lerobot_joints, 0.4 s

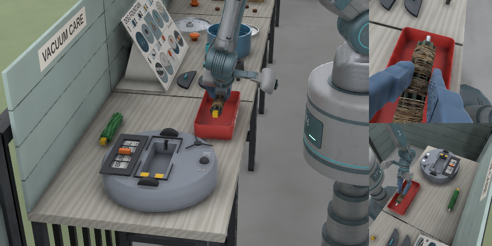R joints 1 40 128 -62 46 -11, 397 -166 934, -19 -63 -75, -93 36 -7, 25. Torso joints 263. Camera 790 1549 1815, -13 -86 -49, -99 16 -2
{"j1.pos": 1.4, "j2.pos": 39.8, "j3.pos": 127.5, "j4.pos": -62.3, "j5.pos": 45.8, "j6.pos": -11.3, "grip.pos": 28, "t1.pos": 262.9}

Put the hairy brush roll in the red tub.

{"j1.pos": 1.4, "j2.pos": 46.0, "j3.pos": 126.1, "j4.pos": -66.8, "j5.pos": 43.5, "j6.pos": -5.0, "grip.pos": 21, "t1.pos": 262.9}
